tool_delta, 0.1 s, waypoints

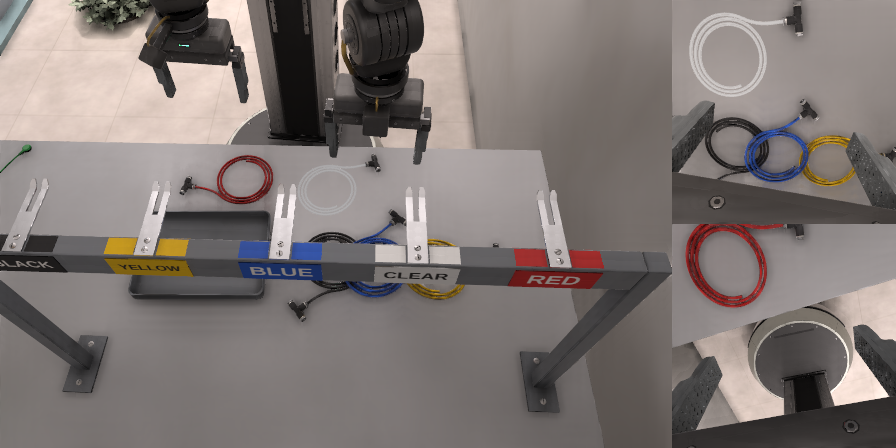R -222 583 637, 0 100 0, -99 0 13, 110. L 42 581 505, 0 100 0, 99 0 -13, 110. Camera 714, -2 84 55, 100 3 0

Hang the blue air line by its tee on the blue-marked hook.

L501500503501500503460
